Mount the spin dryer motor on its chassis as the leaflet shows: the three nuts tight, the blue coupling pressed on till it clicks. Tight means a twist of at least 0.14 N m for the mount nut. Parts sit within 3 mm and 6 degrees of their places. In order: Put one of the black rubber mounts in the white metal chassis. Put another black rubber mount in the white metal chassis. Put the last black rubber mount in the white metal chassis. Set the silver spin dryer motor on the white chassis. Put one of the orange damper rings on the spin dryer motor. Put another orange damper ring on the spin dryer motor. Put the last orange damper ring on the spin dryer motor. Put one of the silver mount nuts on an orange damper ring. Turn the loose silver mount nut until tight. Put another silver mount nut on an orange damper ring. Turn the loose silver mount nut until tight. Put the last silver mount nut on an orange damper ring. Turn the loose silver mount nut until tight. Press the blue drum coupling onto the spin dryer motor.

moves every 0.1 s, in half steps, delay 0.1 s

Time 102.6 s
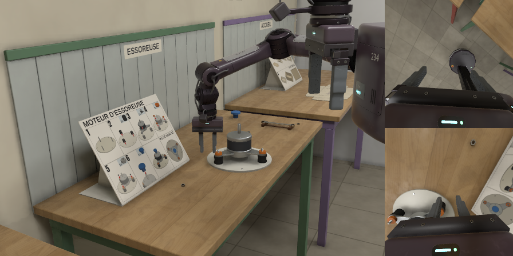C517 R508629598500600500400500507034e575533613 L557538426500600500499500600110e631471403

R441516415502462502500e430504420
R442516418500464502500
R446518424500468500500
R458518439500474500500
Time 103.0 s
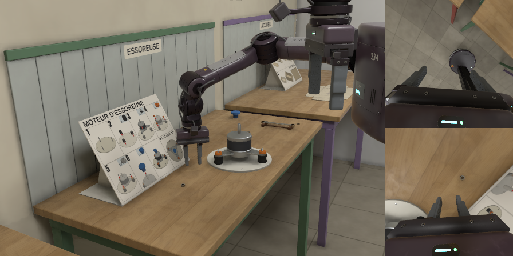C517 R494633579500600500402500478034e561534596 L557538426500600500499500600110e632471403

R470518457500480502500
R484514476500488502500
R495510491
hold
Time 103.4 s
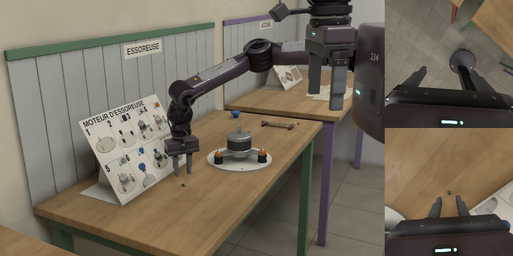C517 R486637569500600500407500463034e554538583 L557538425500600500499500600110e632471403

hold
hold
hold
hold
hold
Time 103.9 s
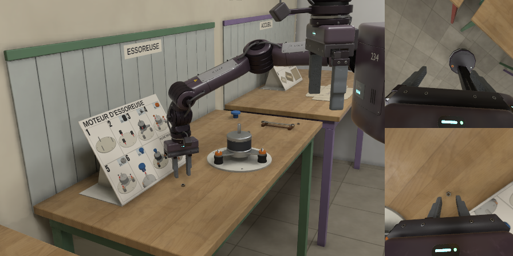C517 R486638569500600500407500463034e554539582 L557538425500600500499500600110e632471403

R504498502
hold
hold
R504500500
hold
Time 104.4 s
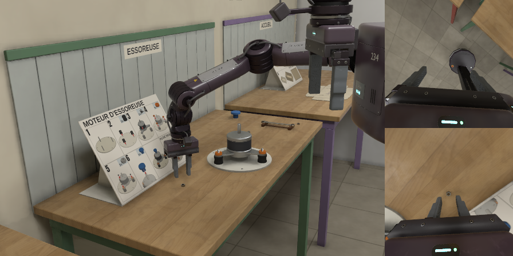C517 R486638569500600500407500463034e554539583 L557538425500600500499500600110e632471403

hold
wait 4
R504504500500504500500
R504512500500508500500
R504522500500510500500
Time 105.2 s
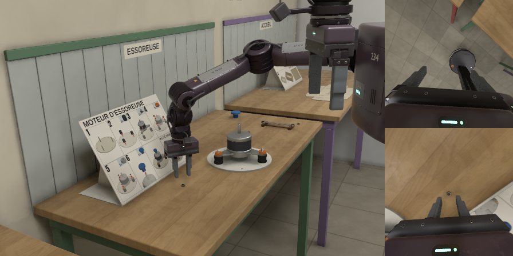C517 R486639569500600500407500464034e554539583 L557538425500600500499500600110e632471403

R504528500500510500500
R504530500500508500500
R502526498500504500500
R504516500500502500500
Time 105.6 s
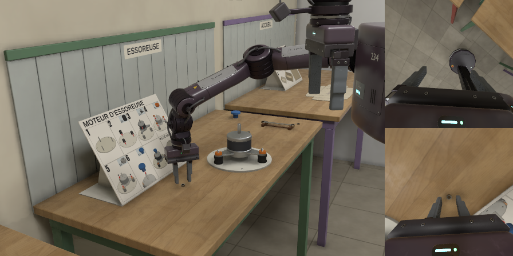C517 R486645569500600500404500471034e554544580 L557538425500600500499500600110e632471403

R504506500
R504502500
hold
hold
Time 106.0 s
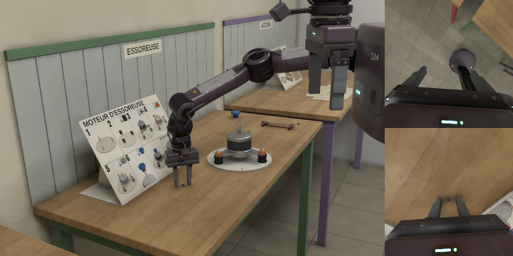C517 R486648569500600500404500472034e553545579 L557538425500600500499500600110e632471403

hold
R502498500500500500466
hold
hold
hold
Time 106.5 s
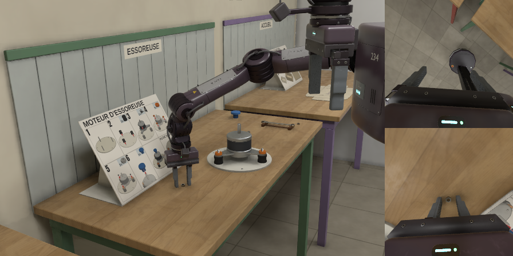C517 R486648569500600500404500472031e553546578 L557538425500600500499500600110e632471403

hold
hold
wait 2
R506494501
R506490501
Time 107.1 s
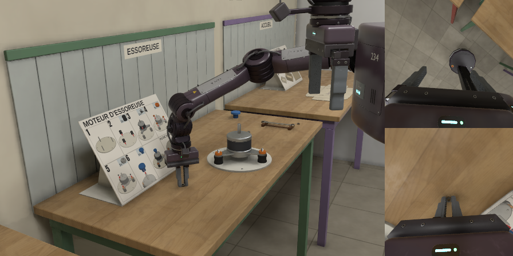C517 R486648569500600500404500472012e553546578 L557538425500600500499500600110e632471403

R509484507500492500500
R518476518500480500500
R528468535500466500500
R541466551500450500500
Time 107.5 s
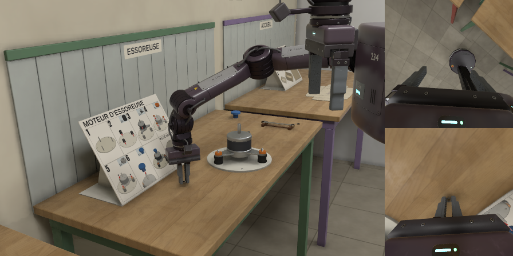C517 R488644571500600500406500465012e554542583 L557538425500600500499500600110e632471403

R550464564500436500500
R555464570500428500500
R557466572500426500500
R557466572500424498500e552480564
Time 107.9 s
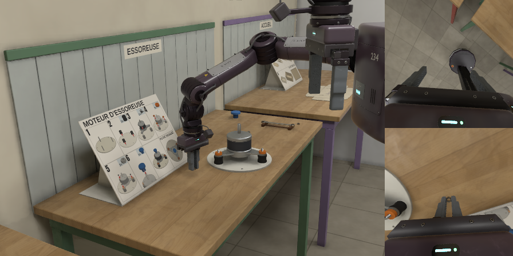C517 R497637584499600500432500427012e563533599 L557538426500600500499500600110e632471403

R557466570500424498500e554490558
R557466572500424498500e559488554
R553466570500426500500e559488548
R551472566500430500500
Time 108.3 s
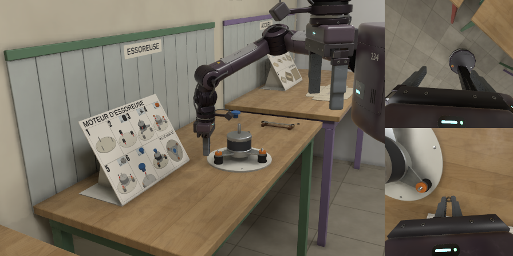C517 R510630600500600500484500401012e576528614 L557538426500600500499500600110e631471403

R545480555500442500500
R534490540500456498500
R522498522500472498500
R509502509500486500500
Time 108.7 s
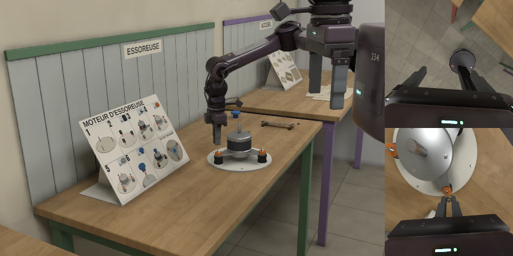C517 R519625613500600500528500404012e587527621 L557538426500600500499500600110e631471403

R504504502
R502502498502500500500
hold
hold
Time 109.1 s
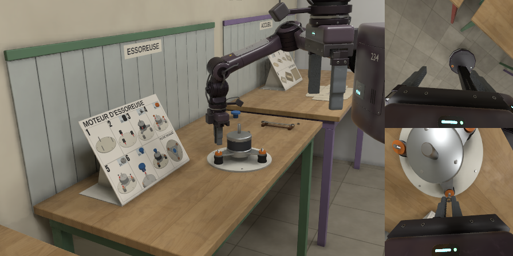C517 R520626614500600500534500406012e588527621 L557538426500600500499500600110e631471403

hold
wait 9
R500500496
R500506496
R500512498
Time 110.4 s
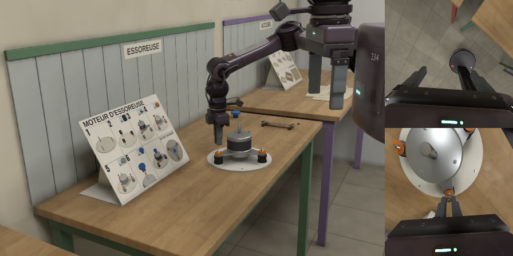C517 R520627614500600500534500406012e588527621 L557538426500600500499500600110e631471403

R502516498
R502518496
R502518498e490516495
R500514498e496518500
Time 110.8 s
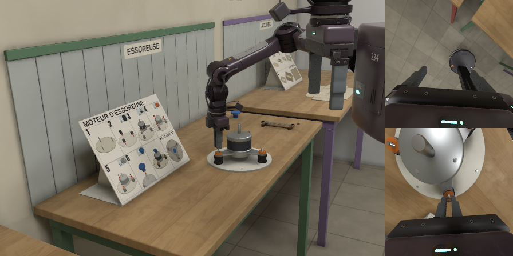C517 R520631614500600500534500406012e587528621 L557538426500600500499500600110e631471403

R502512498e494516497
R502506498
R502504498
hold
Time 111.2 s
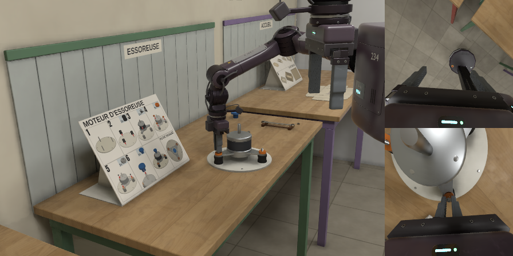C517 R520634614500600500534500406012e586531621 L557538426500600500499500600110e631471403

hold
R502498498498526500500
R502498498498556500500
R502498498500582500500
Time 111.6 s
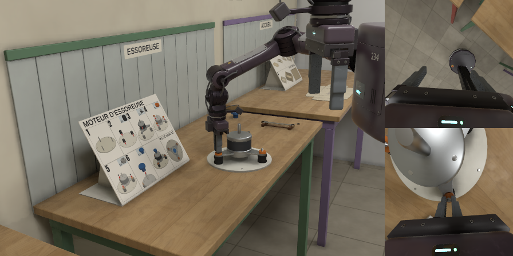C517 R520634614500600500526500403012e586532621 L557538426500600500499500600110e631471403

R502498496500600500500
R502498496500608500500
R502498496500608500500
R502498496500608500500e498508498
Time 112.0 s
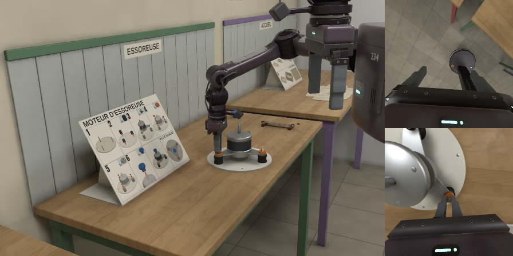C517 R520634614500600500456500410012e587534621 L557538426500600500499500600110e631471403

R503498494500608500500
R501498494500608500500
R501498494500608500500
R501498494500608502500e496508500
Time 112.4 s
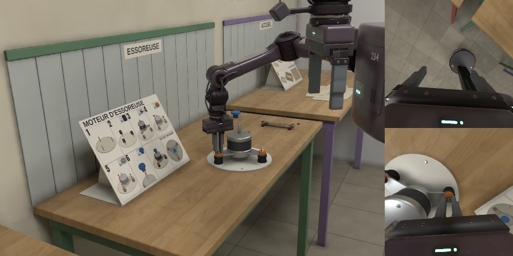C517 R520634614500600500404500472012e588537622 L557538426500600500499500600110e631471403

R501498494500608502500
R499498494498608502500
R499498494498608502500
R499498494500608502500e494506497
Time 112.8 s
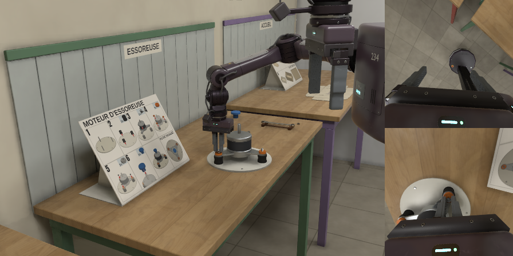C517 R520634614500600500415500552012e589538622 L557538426500600500499500600110e631471403

R496498496500608502500
R496498496498608502500
R496498496500608502500
R496498496500610502500
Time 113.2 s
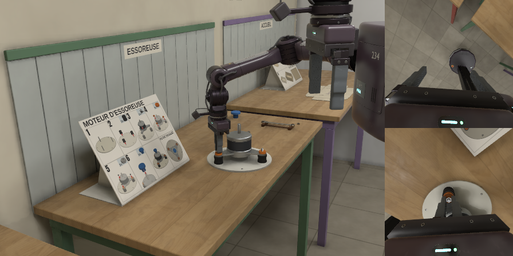C517 R520634614500600500481500598012e589540622 L557538426500600500499500600110e631471403

R496498496500606502500e494506497
R496498498500590502500
R496498498500566502515
R496498498500536502509
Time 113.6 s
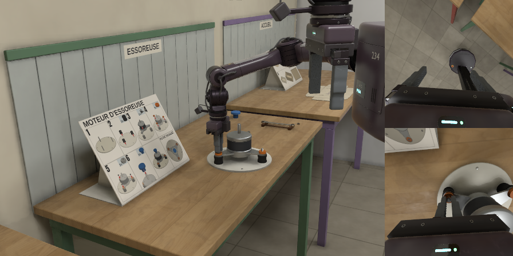C517 R520634614501600500555500583012e589542622 L557538426500600500499500600110e631471403

R496498498500512502500
hold
R502500500500494500500
R504498498500464500500
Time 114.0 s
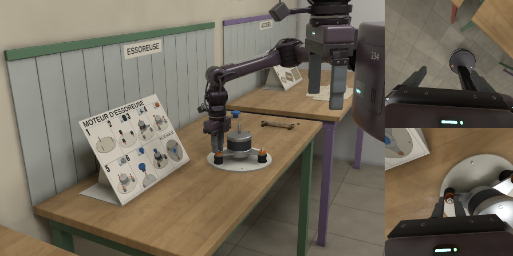C517 R519634614500600500568500573021e589542622 L557538426500600500499500600110e631471403

R504496498500430502500
R502496498500408502500
R502498498502396500500e492488497
R500498498502392500500
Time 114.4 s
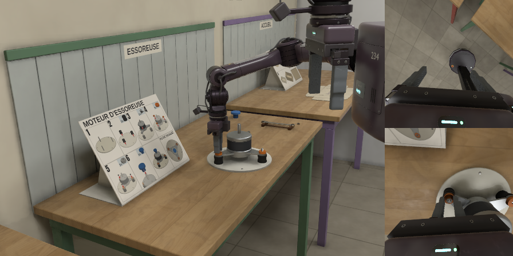C517 R520634614500600499529501596021e589542622 L557538426500600500499500600110e631471403

R500496498500392500500
R502498498500392500500
R502498498500390500500
R502496498500390500500e490490497
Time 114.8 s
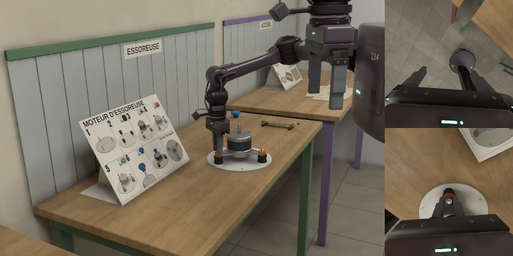C517 R519634614500600500449500586021e588540622 L557538426500600500499500600110e631471403

R502498498500392500500
R502498500502392502500
R502496498500392502500
R504498498500392500500e492486495
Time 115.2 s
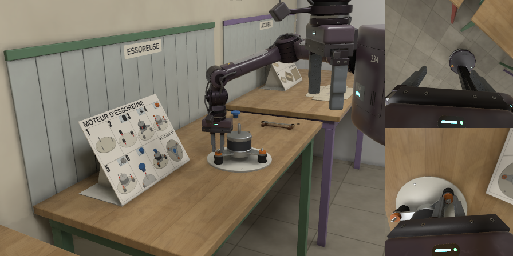C517 R519634614500600500402500519021e588538622 L557538426500600500499500600110e632472404

R502498498502390500500
R500498498502390500500
R502498498500392500500
R502496498500392500500
